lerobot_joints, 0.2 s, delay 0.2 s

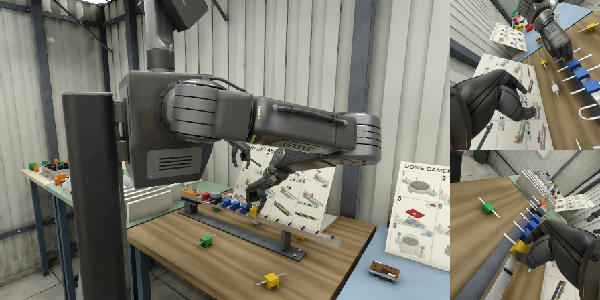R joints 80 20 -107 102 104 -42 -48, 362 66 111, 0 1 -100, -45 89 1, 8, tips 13 26 103, 12 56 105, 6 37 54, -8 36 47, -18 35 43. L joints 81 84 -91 128 89 -46 -9, 411 253 215, 0 0 -100, -64 77 0, 20, tips 12 -17 104, 12 -62 105, 5 -37 62, -9 -34 56, -18 -34 49. Torso joints 833. Base. Camera -88 -641 454, 42 89 -17, 90 -43 -1
{"right_j1.pos": 80.3, "right_j2.pos": 20.2, "right_j3.pos": -107.3, "right_j4.pos": 101.7, "right_j5.pos": 104.1, "right_j6.pos": -42.3, "right_j7.pos": -47.6, "right_grip.pos": 10, "right_thumb_x.pos": 13.3, "right_thumb_y.pos": 26.3, "right_thumb_z.pos": 103.4, "right_index_x.pos": 12.4, "right_index_y.pos": 55.8, "right_index_z.pos": 105.0, "right_middle_x.pos": 5.7, "right_middle_y.pos": 37.5, "right_middle_z.pos": 53.6, "right_ring_x.pos": -8.2, "right_ring_y.pos": 35.9, "right_ring_z.pos": 47.2, "right_little_x.pos": -17.8, "right_little_y.pos": 34.6, "right_little_z.pos": 42.9, "left_j1.pos": 80.6, "left_j2.pos": 84.3, "left_j3.pos": -90.6, "left_j4.pos": 127.6, "left_j5.pos": 88.8, "left_j6.pos": -46.0, "left_j7.pos": -9.0, "left_grip.pos": 25, "left_thumb_x.pos": 12.0, "left_thumb_y.pos": -17.1, "left_thumb_z.pos": 104.0, "left_index_x.pos": 12.1, "left_index_y.pos": -62.3, "left_index_z.pos": 105.4, "left_middle_x.pos": 5.4, "left_middle_y.pos": -36.6, "left_middle_z.pos": 62.0, "left_ring_x.pos": -8.7, "left_ring_y.pos": -33.6, "left_ring_z.pos": 55.5, "left_little_x.pos": -18.3, "left_little_y.pos": -33.6, "left_little_z.pos": 49.3, "t1.pos": 832.9, "forward.pos": 0.0, "left.pos": 0.0, "turn_left.pos": 0.0}

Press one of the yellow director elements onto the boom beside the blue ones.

{"right_j1.pos": 78.4, "right_j2.pos": 19.7, "right_j3.pos": -107.8, "right_j4.pos": 99.9, "right_j5.pos": 103.5, "right_j6.pos": -41.9, "right_j7.pos": -49.1, "right_grip.pos": 0, "right_thumb_x.pos": 18.8, "right_thumb_y.pos": 65.9, "right_thumb_z.pos": 79.4, "right_index_x.pos": 23.0, "right_index_y.pos": 11.2, "right_index_z.pos": 74.5, "right_middle_x.pos": 5.7, "right_middle_y.pos": 37.4, "right_middle_z.pos": 52.6, "right_ring_x.pos": -8.3, "right_ring_y.pos": 35.1, "right_ring_z.pos": 47.9, "right_little_x.pos": -17.8, "right_little_y.pos": 35.6, "right_little_z.pos": 42.9, "left_j1.pos": 80.6, "left_j2.pos": 84.2, "left_j3.pos": -90.6, "left_j4.pos": 127.3, "left_j5.pos": 89.1, "left_j6.pos": -46.0, "left_j7.pos": -9.4, "left_grip.pos": 25, "left_thumb_x.pos": 12.2, "left_thumb_y.pos": -16.9, "left_thumb_z.pos": 104.1, "left_index_x.pos": 12.1, "left_index_y.pos": -62.8, "left_index_z.pos": 105.5, "left_middle_x.pos": 5.4, "left_middle_y.pos": -36.8, "left_middle_z.pos": 61.8, "left_ring_x.pos": -8.7, "left_ring_y.pos": -33.6, "left_ring_z.pos": 55.7, "left_little_x.pos": -18.1, "left_little_y.pos": -33.6, "left_little_z.pos": 49.3, "t1.pos": 832.4, "forward.pos": 0.0, "left.pos": 0.0, "turn_left.pos": 0.0}
